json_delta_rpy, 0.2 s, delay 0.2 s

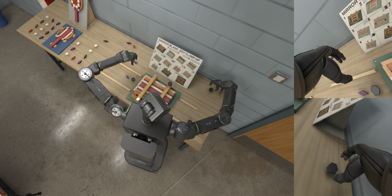R 603 -403 74, 0 0 -100, 67 74 0, 52, tips 12 7 104, 20 72 105, 5 72 105, -8 34 56, -18 33 50. L 525 289 229, 0 0 -100, -100 0 0, 46, tips 12 -10 105, 20 -69 105, 5 -68 106, -8 -34 55, -18 -33 50. Base. Camera -200 -88 1355, 37 14 -92, 34 -94 0

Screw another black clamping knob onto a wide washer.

{"right": {"position": {"x": 1.6, "y": 2.0, "z": -19.8}, "grip": 0.52, "thumb": {"thumb_x": 0.0, "thumb_y": 7.2, "thumb_z": 0.0}, "index": {"index_x": 0.0, "index_y": -4.2, "index_z": 0.0}, "middle": {"middle_x": 0.0, "middle_y": -5.6, "middle_z": 0.1}}}
